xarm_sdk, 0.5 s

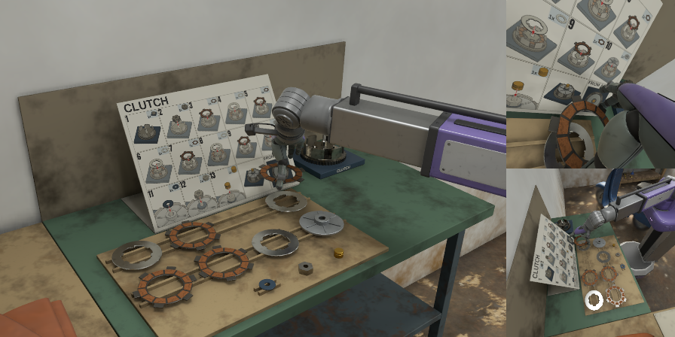R 714 281 93, -1 -1 -100, 89 -45 -1, 93, tips 20 -18 118, 24 130 103, 4 113 120, -15 125 108, -32 110 92. Base. Camera -258 863 656, 80 -42 -44, -46 -89 1
arm.set_servo_cartesian([713.8, 281.4, 93.1, -179.6, 0.6, 63.0])
arm.set_gripper_position(850)
arm.move_thumb(20.4, -18.2, 117.9)
arm.move_index(24.3, 129.8, 102.7)
arm.move_middle(3.8, 112.7, 119.7)
arm.move_ring(-14.9, 125.0, 107.9)
arm.move_little(-31.8, 110.2, 92.4)
base.move(0.0, 0.0, 0.0)

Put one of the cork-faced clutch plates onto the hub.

arm.set_servo_cartesian([745.9, 157.3, 115.3, -179.6, 1.9, 68.6])
arm.move_thumb(19.4, -12.0, 119.6)
arm.move_index(24.4, 129.8, 102.7)
arm.move_middle(3.8, 105.6, 121.1)
arm.move_ring(-14.8, 125.2, 108.6)
arm.move_little(-31.8, 110.3, 92.1)
